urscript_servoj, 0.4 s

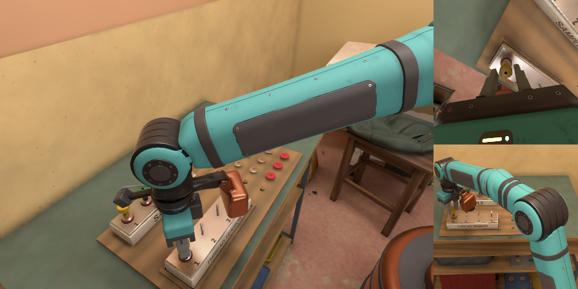R joints -20 22 86 0 72 168, 819 270 823, 0 1 -100, 53 -85 0, 35. Camera 646 530 1279, 27 -76 -59, -95 -30 -4
servoj([-0.3414, 0.3839, 1.4950, 0.0045, 1.2552, 2.9277])
rq_move(173)

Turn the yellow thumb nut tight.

servoj([-0.3413, 0.3847, 1.4956, 0.0035, 1.2579, 2.4231])
